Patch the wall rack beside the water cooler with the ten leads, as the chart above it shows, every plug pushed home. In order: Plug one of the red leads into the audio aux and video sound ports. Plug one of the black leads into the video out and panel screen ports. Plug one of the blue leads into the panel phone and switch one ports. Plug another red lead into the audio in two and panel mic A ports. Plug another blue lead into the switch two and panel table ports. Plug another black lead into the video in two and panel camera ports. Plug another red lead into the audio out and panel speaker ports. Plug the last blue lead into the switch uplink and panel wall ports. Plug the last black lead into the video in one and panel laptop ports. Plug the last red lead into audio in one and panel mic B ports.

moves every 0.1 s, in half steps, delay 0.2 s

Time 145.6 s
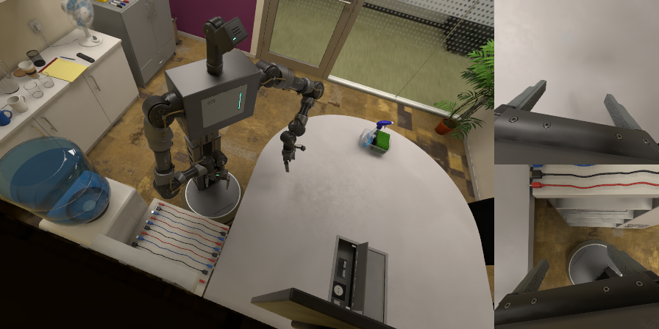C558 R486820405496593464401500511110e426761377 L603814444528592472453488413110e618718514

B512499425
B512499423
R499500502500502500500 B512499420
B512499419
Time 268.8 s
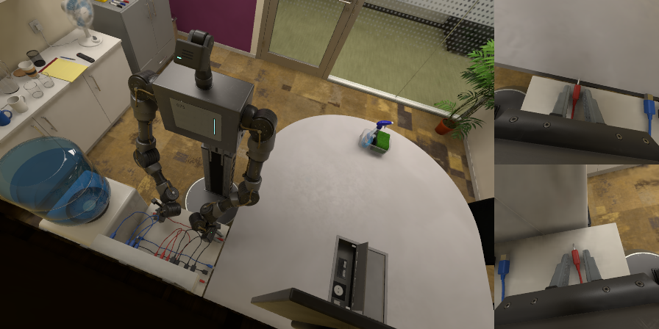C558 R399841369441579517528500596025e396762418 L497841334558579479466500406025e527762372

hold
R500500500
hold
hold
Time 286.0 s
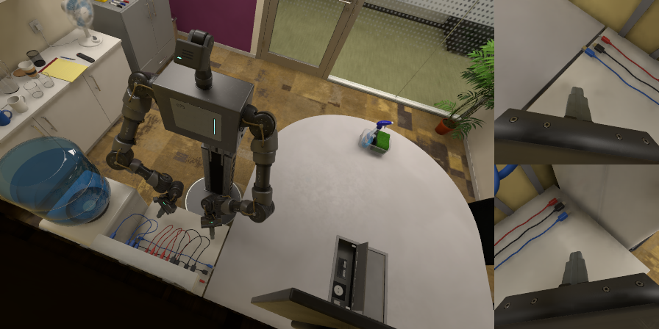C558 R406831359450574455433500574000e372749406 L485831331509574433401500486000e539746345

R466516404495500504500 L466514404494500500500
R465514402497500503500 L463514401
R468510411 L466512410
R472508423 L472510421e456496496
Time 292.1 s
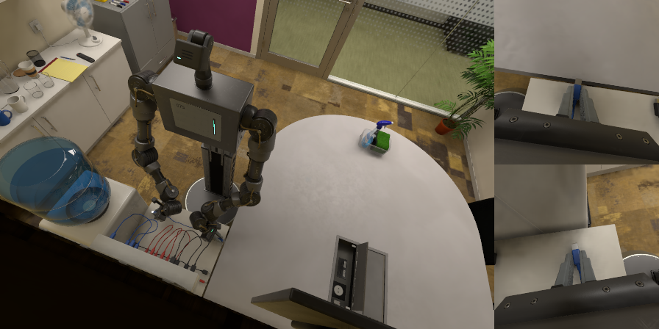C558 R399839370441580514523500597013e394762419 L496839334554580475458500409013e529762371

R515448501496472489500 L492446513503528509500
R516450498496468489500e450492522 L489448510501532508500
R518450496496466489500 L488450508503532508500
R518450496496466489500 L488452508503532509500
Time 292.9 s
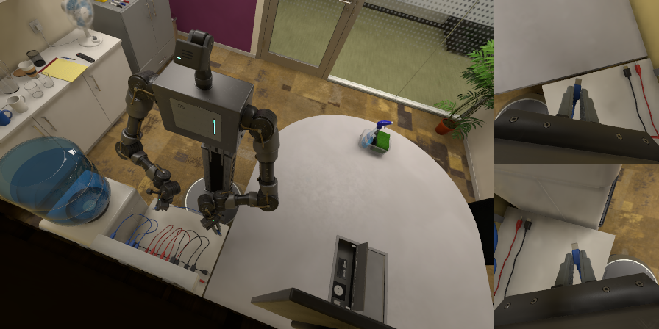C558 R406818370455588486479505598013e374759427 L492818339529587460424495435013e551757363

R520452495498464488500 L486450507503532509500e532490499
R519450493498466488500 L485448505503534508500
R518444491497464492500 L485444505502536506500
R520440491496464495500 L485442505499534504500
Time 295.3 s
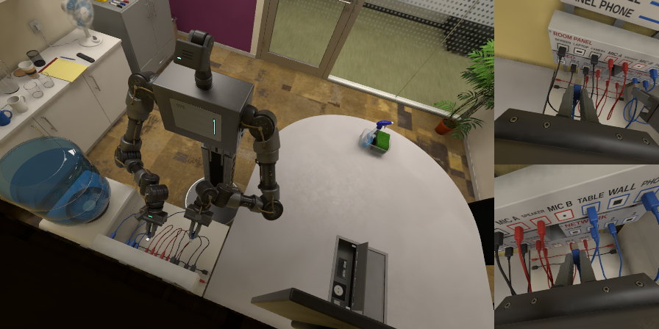C558 R416776320480578441406502533013e378754410 L466758317476575438406499535013e550748349

R488544472501500502500 L495498487
R492534477 L497498491
R495518487 L498498494
R499508496
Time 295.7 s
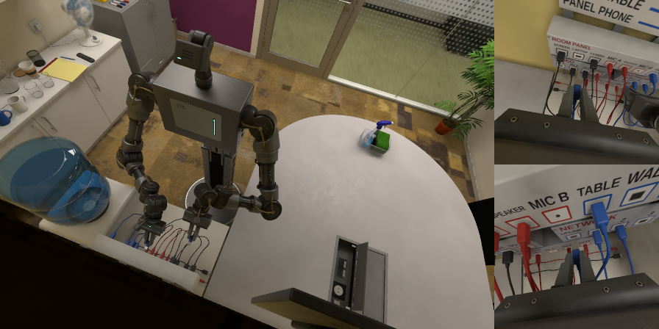C558 R414786313479579442406500534013e380754408 L465758314476574438406499535013e549748350

hold
hold
hold
R499500496
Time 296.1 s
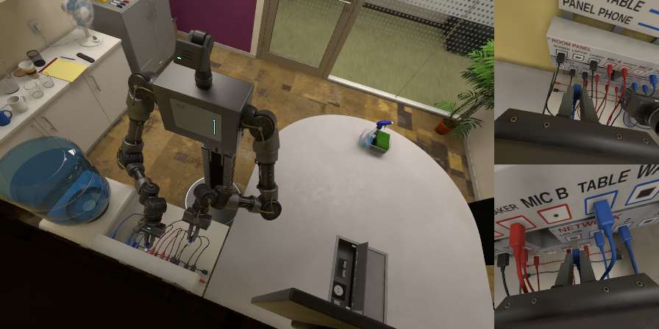C558 R413788312479579442406500534013e381754408 L465758313476574438406499535013e548748350

R497500492
R497498491
R496498489
R495500487
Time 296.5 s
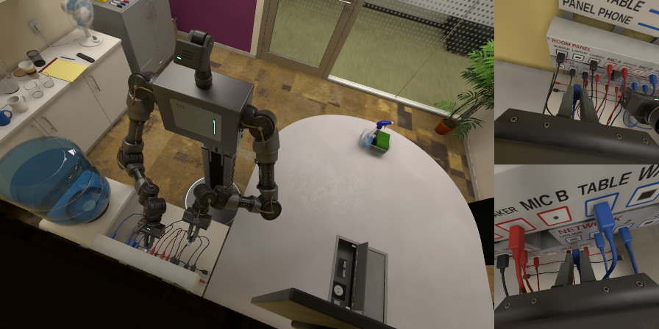C558 R413788311479579442406500534013e381754407 L465758313476574438406499535013e548748350

R495500487
R495500485
R495500485
R494500483
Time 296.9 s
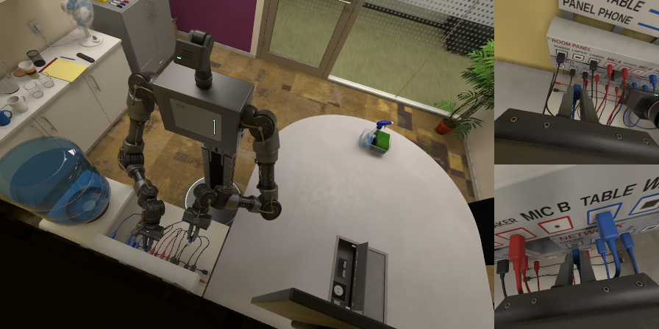C558 R412788309479579442406500534013e382753406 L465758313476574438406499535013e548748350

R491500482
R490500478
R489500474
R493500479
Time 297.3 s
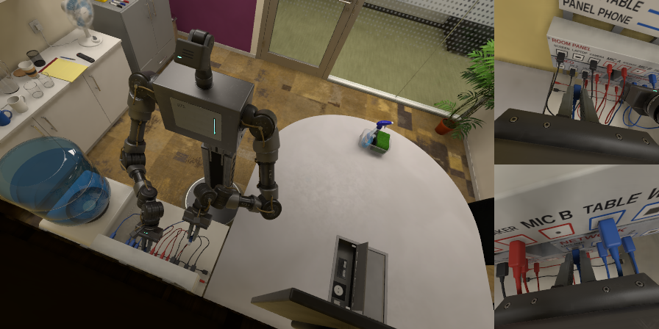C558 R412788307479579443406500534013e384753405 L465757314476574438406499535013e548748350

hold
R496500489 L498504494
R498500494
R500500500
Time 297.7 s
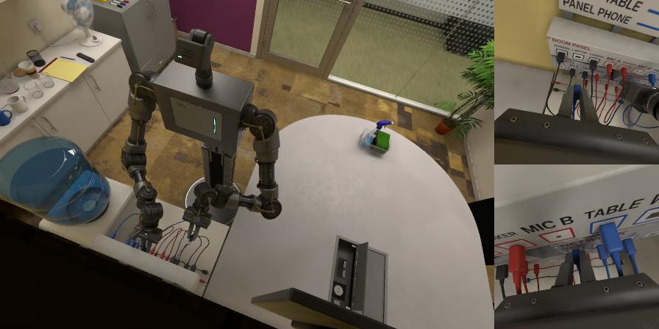C558 R411788306479580443406500534013e385753405 L465757314476574437406499535013e548748350

R501500504
R501500504
R501500504
hold
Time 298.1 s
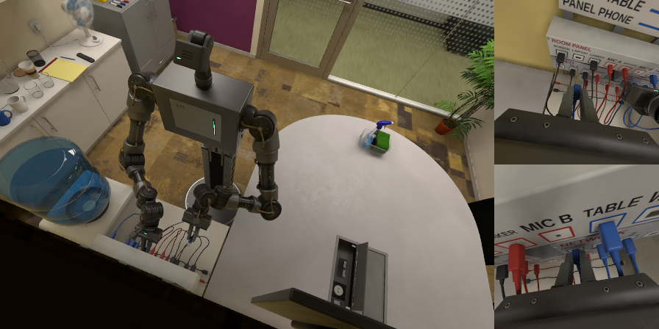C558 R411788307479579442406500534013e384753405 L465758313476574438406499535013e548748350

hold
R501500504500500500510
hold
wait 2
R503492508
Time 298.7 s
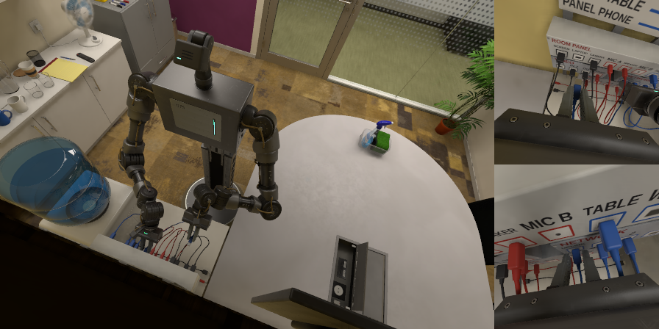C558 R411788307479578441406500534023e383753405 L465758313476574438406499535013e548748350

R507478519
R511460532
R515444541497500499500
R518430551495498498500
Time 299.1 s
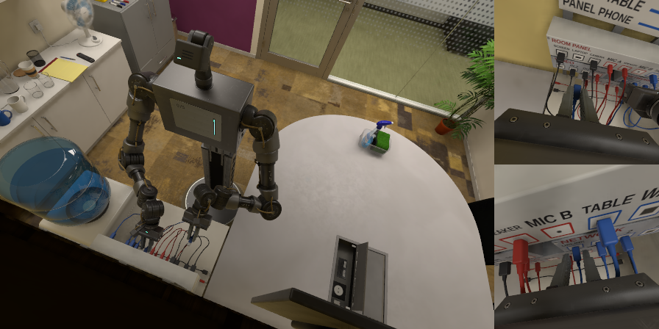C558 R412786309479578442406500534023e382753406 L465758313476574438406499535013e548748350

R519420559494498496500
R522422568495500493500
R521434584497504491500
R520462597499512485500 L489500504
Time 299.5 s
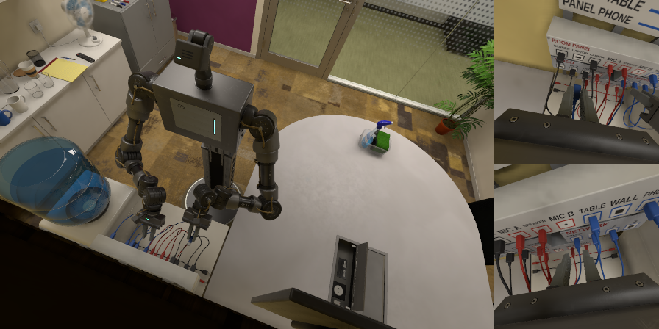C558 R416772319481577439406503533023e378753409 L465758313476574438406499535013e548748350

R517496607503518480500 L466500512
R511524609506522476500 L442500521503502501500
R502544606506524476500 L420498526
R492560596508526480500 L408500533503502501500
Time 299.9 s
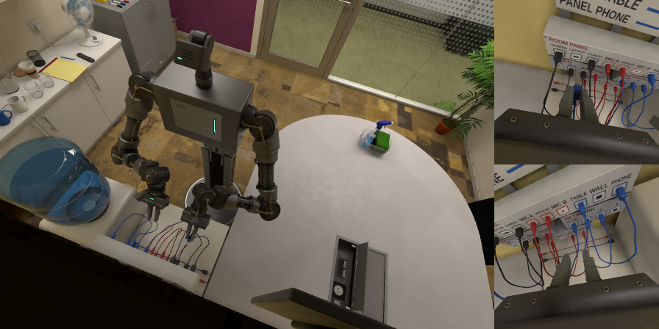C558 R420764338485578439409513539023e372754415 L462758314476574438406499535013e546748348

R480574588509528484500 L398498534503502503500
R467584573509530490500 L395500538505502502500
R454590557509530497500 L395500538505502502500
R446594545511530500500 L394500536503502503500
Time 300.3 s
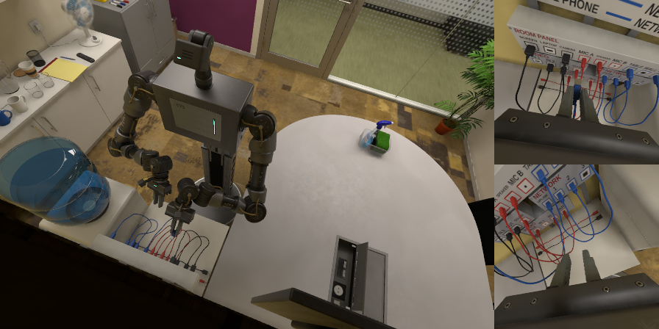C558 R419775358486583446420523556023e365754428 L444758320474575439407497536013e529747346

R443594537511530502500 L396500535503502503500
R444590535512528504500 L397502532503500503500
R451580528511524502500 L397506528505500502500
R459566523509520501500 L404512511
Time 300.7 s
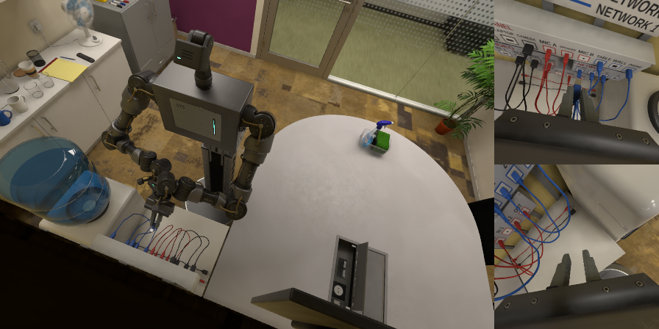C558 R408794369475586456435519574023e357751436 L421758328473577442407495537013e508744348

R471548519506516500500 L419524488501500497500
R483530512504510501500 L439532466500498494500
R493512505 L453536453500498494500
L466534453498498494500
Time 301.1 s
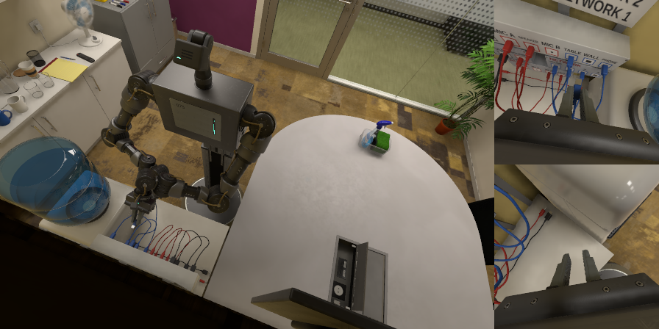C558 R399808374468588466447513584023e356751440 L402761330474578443407495536013e490741354

L475528460498498494500
L486518473
hold
hold
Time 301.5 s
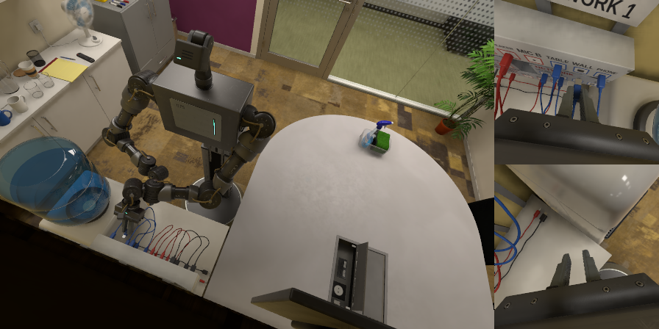C558 R398810374467589468448512585023e356752441 L393768321479579442406500534013e481737357

R502500499 L502500499
hold
hold
hold
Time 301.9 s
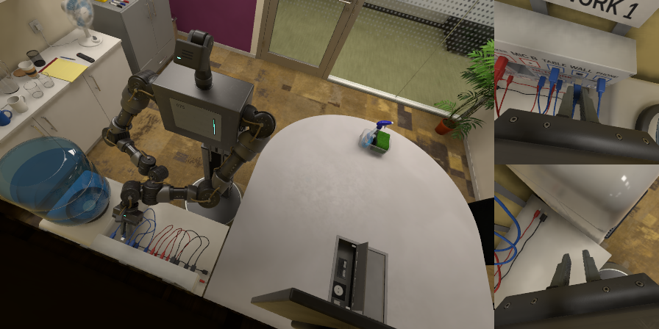C558 R398810374467589467448512585023e356752441 L392769320479579442406500534013e481736357

hold
L501500496
L499500492e500494494
L499500490
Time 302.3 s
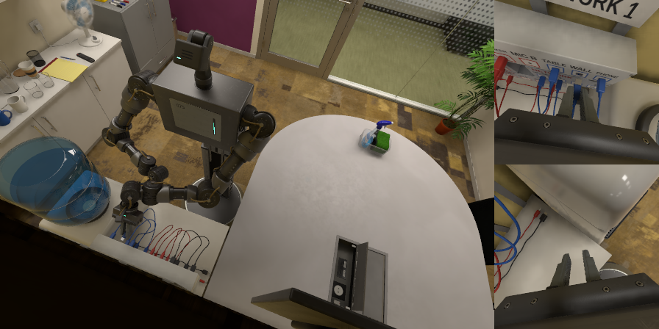C558 R398810374467589467448512585023e356752441 L392769320479579442406500534013e481736358

L496500489
L495500487
L495498487
L495498487
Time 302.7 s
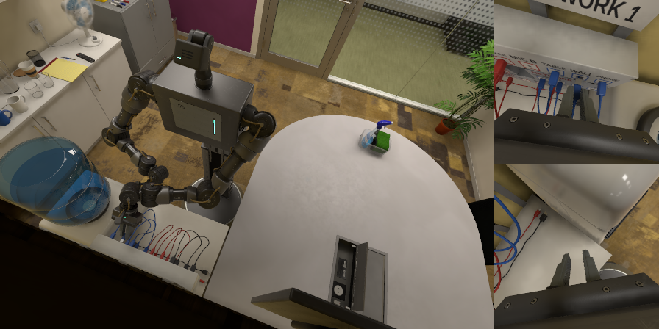C558 R398810374467589467448512585023e356752441 L392769318479579442406500534013e480735357

L494500483
L495500480
L494500479
L493500475
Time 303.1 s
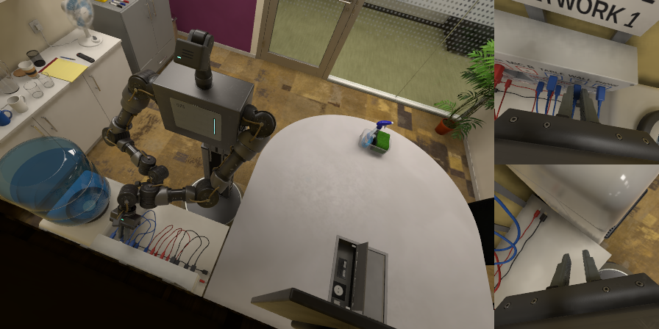C558 R398810374467589467448512585023e356752441 L391769316479579443406500534013e479734357

L492500473
hold
hold
L495500487
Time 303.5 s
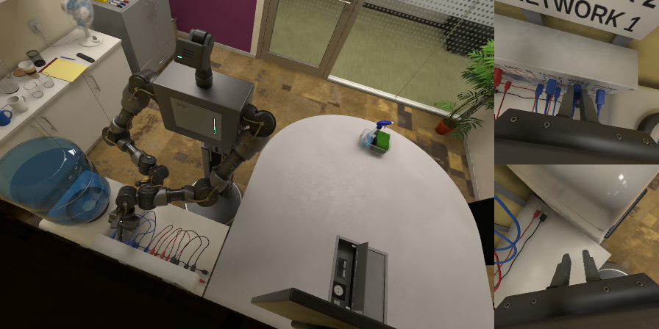C558 R398810375467589467448512585023e356752441 L390769314480580443406500535013e478733357

L498502494e507498489
L501500497e509498488
L503500501
L503500501
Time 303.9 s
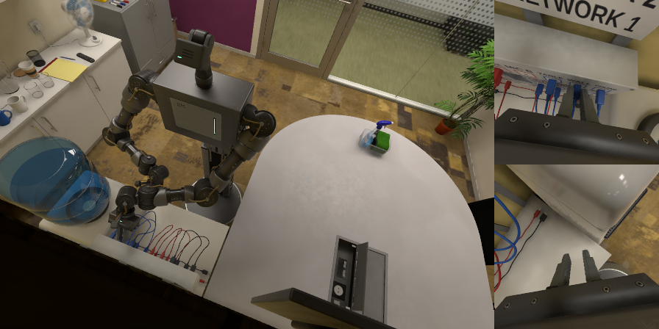C558 R398810374467589467448512585023e356752441 L390769314480580443406500534013e478733357

hold
hold
hold
L503500501502500499510
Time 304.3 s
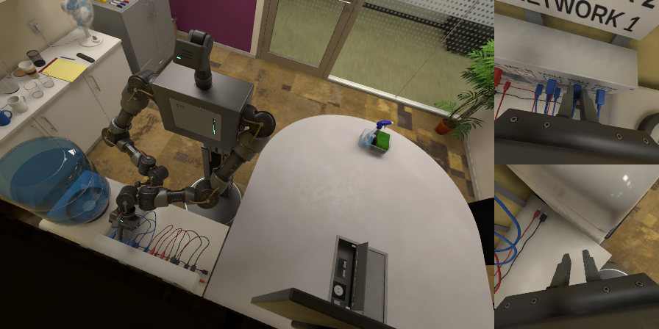C558 R398810374467589467448512585023e356752441 L390769314479579442406500534013e479733356

hold
hold
hold
L501498502
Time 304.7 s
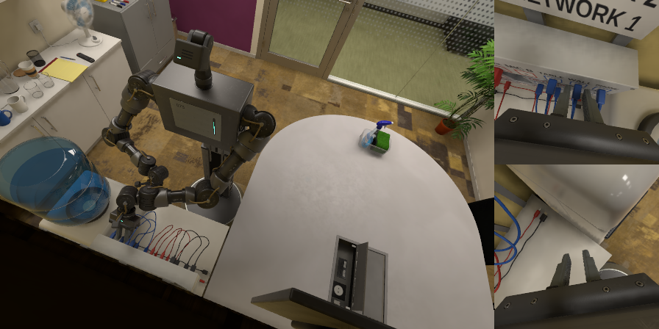C558 R398810374467589467448512585023e356752441 L391769315479579443406500534023e479733356

L505486513
L512472528
L526464542499502504500
L542466553501504508500
L561472563503504509500
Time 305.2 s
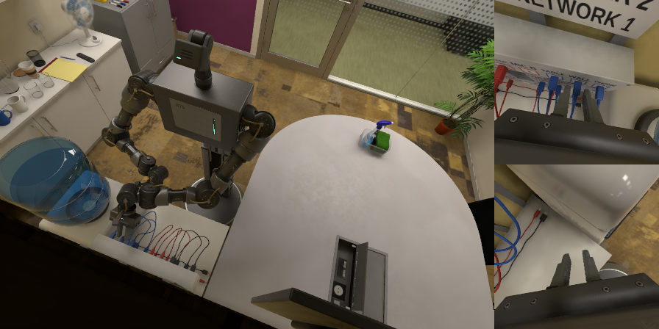C558 R398810374467589468448512585023e356752441 L392766317479579443406500535023e480734356

L570478571504504511500
L579494572506502511500
L584512570508500510500
L587526567510498511500
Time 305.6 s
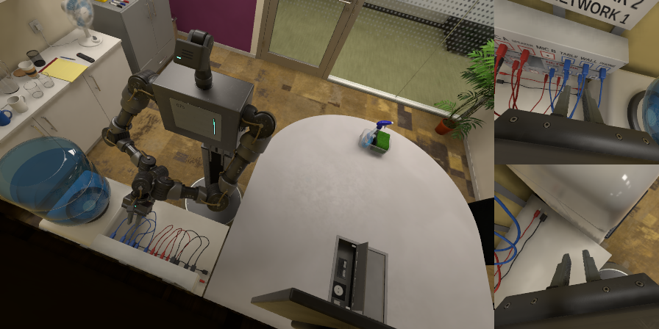C558 R398810374467589467448512585023e356752441 L403760330471578445408493537023e492743356

L587534560510494509500
L590542555509492507500e588530503
L591548548509490507500
L596554536508484506500
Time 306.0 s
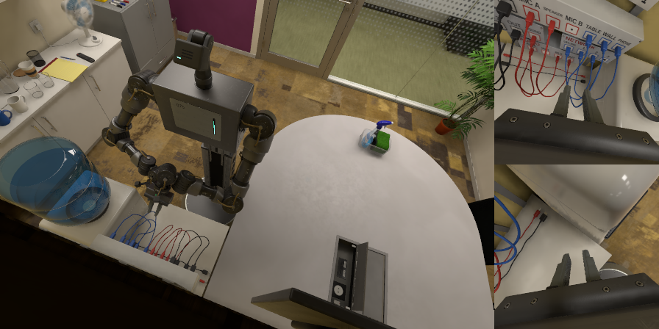C558 R398810374467589467448512585023e356752441 L421764344466579449408483535023e509751357

R500500500500500500477 L597558521507480502477
R500500500 L598566506508474497500
L596570495506470494500
L596572485506468492500
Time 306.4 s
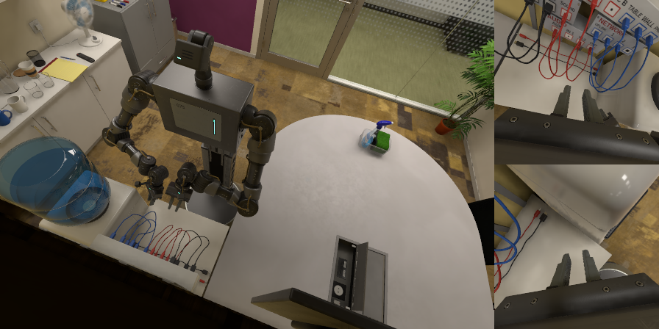C558 R398810374468589467448512585023e356752441 L440775352468580450406477525021e528753354

R500502500499500503500 L594572479506466492500
R506514492500500506500 L591574476506466492500
R509530484502502512500 L586576474505468490500
R515546476503502520500 L574584469499474485500
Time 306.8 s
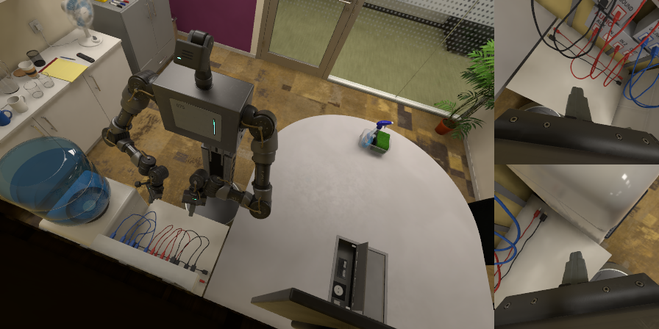C558 R398810374467589467448512585000e356752440 L460789350483583447402481502000e542751352

R517554471502498525500 L561590468496480482500
R518556468498490524500 L546594462491488482500
R515552471495484521500 L536596464487496481500
R511544477495480515500 L528588467485502486500
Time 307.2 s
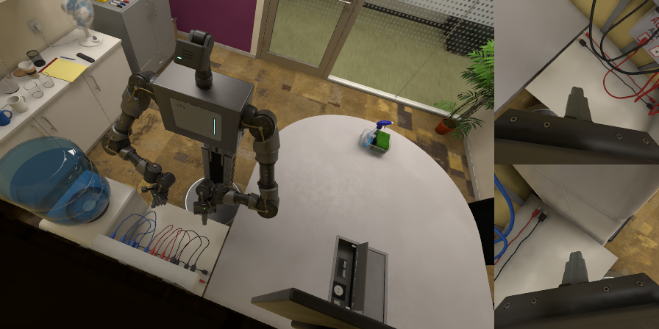C558 R401819370456584468447504585000e361752426 L476807343501584446402490483000e549750353

R509534484495482510500 L524574472486506490500
R507524489496486508500 L520556480489508493500
R506516492498490505500 L516538486492506496500
R503508497498494501500 L508520493
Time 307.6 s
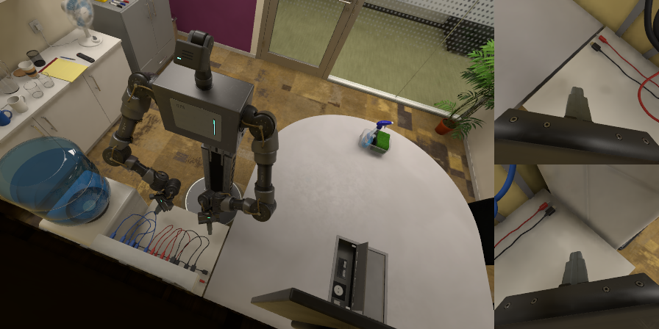C558 R403829364450576459437500577000e367749410 L482825336510577437401499483000e542747347

hold
R500500500500500500500 L499500503500500500500
hold
L500500500
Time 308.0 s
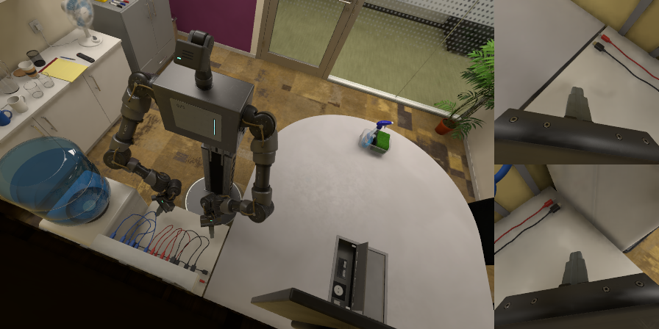C558 R404831363451574455433500574000e369748407 L484831334510575434401500486000e539746346

R497500492 L497502491500504500500
R493502479498500501500 L492502477498512501500
R485504463499500503500 L486504460497522499500
R481506447499500503500 L481506447497528499500
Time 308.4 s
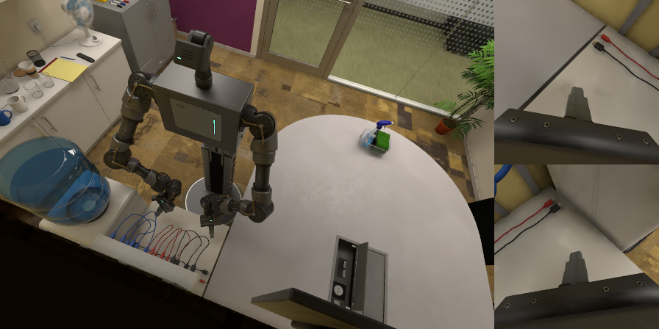C558 R404831363450574455433500574000e369748407 L484831334509574434401500487000e539746345

R478508438497500503500 L478508438496532501500
R476508432497498503500 L475508435496536501500
R473508425497498503500 L473508425496536499500
R468510411 L468510411496530501500
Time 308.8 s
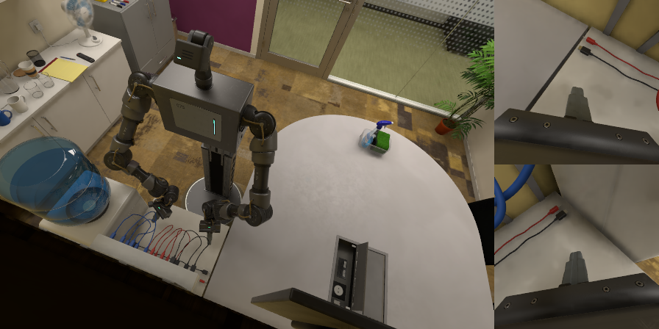C558 R400832353449573454433500574000e371747404 L480832324496573431400500505000e534739338

R466510404498500501500 L466510404498520501500e491490493
R465510402 L465510402e496508508
R470510411 L470510411e484510510
R475508424 L473508425
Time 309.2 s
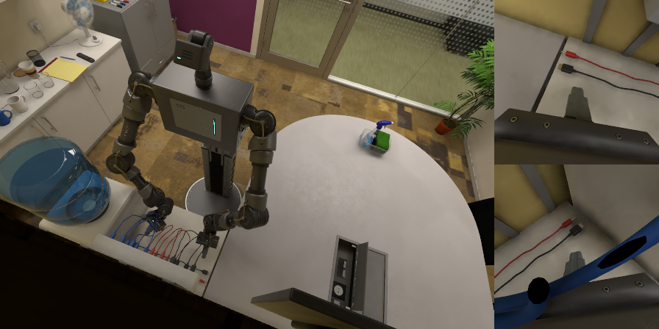C558 R394834335448571453433500574000e376746398 L474834306481571432404500526000e529733333

R481512447 L480512450
R491522474e543500483 L489522474
R500524500 L500524500
R507516521 L509518520
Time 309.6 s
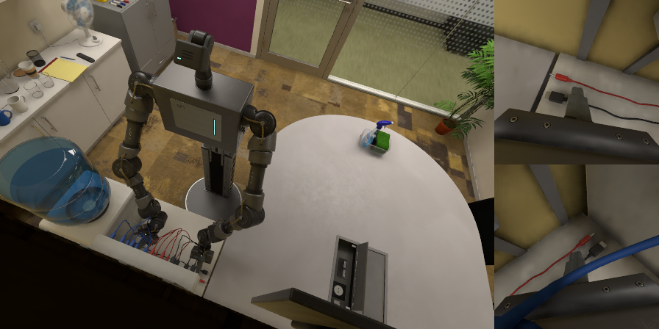C558 R388837319448571453433500574000e385744392 L468837290481571432404500527000e525735335

R515510541 L515510543
R522504560 L522504560
R527502575 L527502575
R528502585 L532500584500498500500
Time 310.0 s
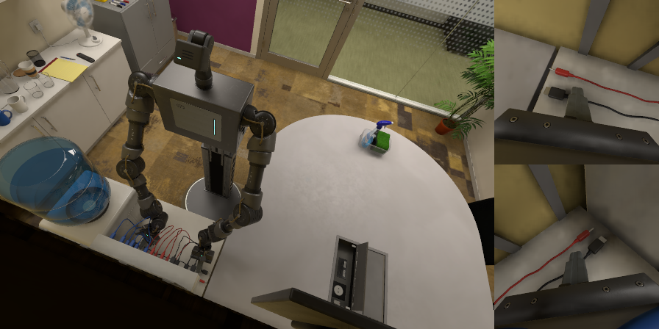C558 R389841322448571453433500574000e387746393 L469841293481571432404500527000e524738337

R532500589e470508528 L531500587500492500500
R532500590e476506523 L533502586500484500500
R530502585 L530502585500478500500
R527502582 L531502580500472500500
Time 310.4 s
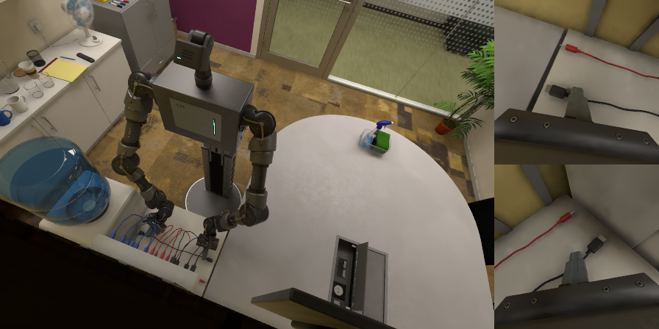C558 R395841339448571453433500574000e380748399 L475841310483571432403500525000e531740338

R528500579 L528500577498468501500
R528500577 L528500573498468501500
R526500572 L525498570500468500500
R522496562 L522496562499472498500
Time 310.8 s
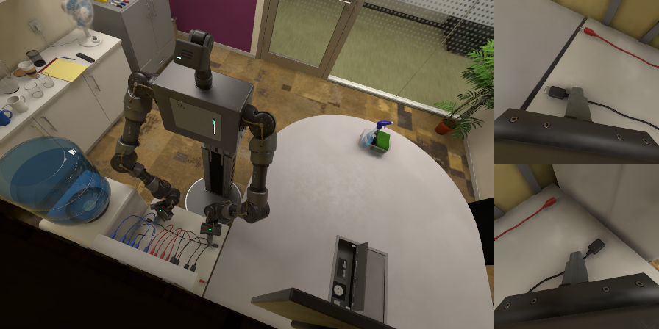C558 R401841356448571452433500574000e377749404 L481841326495571430400500506000e533745344

R514482544500504500533 L515484543500478500533
R505464520500506500500 L509464518500484500500
R496464501500514500500 L504462499502482499500
R493480498502526499500 L505480496504474501500
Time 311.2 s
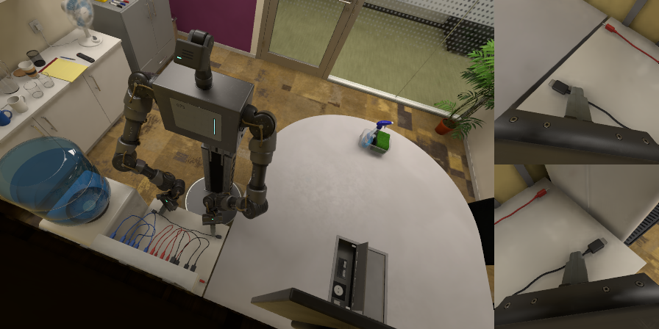C558 R406839369448571453433500574002e376750406 L486839339509571430401500487000e533750350

R492494503503534497500 L506496500504468501500
R491496505503538497500 L508498499503464501500
R489498506501538497500 L508498499503462501500
R491500505501536496500 L508498499503462501500
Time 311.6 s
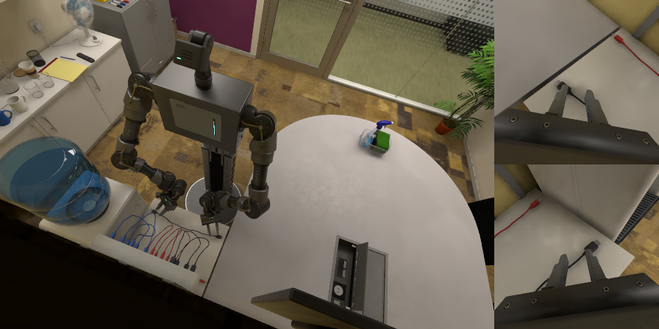C558 R405834369442572463446500584033e375753410 L487834339521573435405500470033e536752353

R491498503501538496500 L508498499503462503500
R491498503501538496500 L508498499503462503500
R491498505501538496500 L509498501503462503500
R491498505501538496500 L508498499503462503500
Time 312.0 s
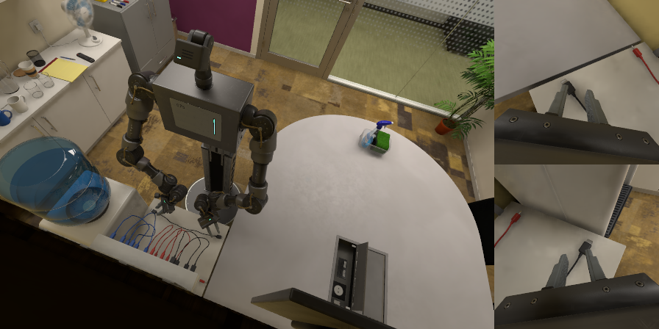C558 R403834370436575481471500596033e379757417 L489834338537574444417500445033e535756360

R491498505501538496500 L508498499503462503500
R491498505499536496500 L508498499503464503500
R491498505499534498500 L508498499501466504500
R492498503499532498500 L507500502501470504500
